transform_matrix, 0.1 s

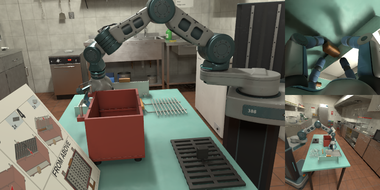R 221 -606 33, -22 -11 -97, -86 -45 24, 63, tips 0 -41 158, 42 0 157, 0 41 157, -41 0 158. Base. Camera 1006 -55 400, -86 -39 -31, -40 91 -4
matrix: 0.467 -0.857 -0.218 0.221 -0.884 -0.454 -0.111 -0.606 -0.004 0.245 -0.970 0.033; gripper: 0.063; thumb: 0.000 -0.041 0.158; index: 0.042 0.000 0.157; middle: 0.000 0.041 0.157; ring: -0.041 0.000 0.158
base: 0.000 0.000 0.000

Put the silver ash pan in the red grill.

matrix: 0.468 -0.857 -0.217 0.221 -0.884 -0.454 -0.112 -0.607 -0.002 0.244 -0.970 0.030; gripper: 0.064; thumb: 0.000 -0.041 0.157; ring: -0.042 0.000 0.157
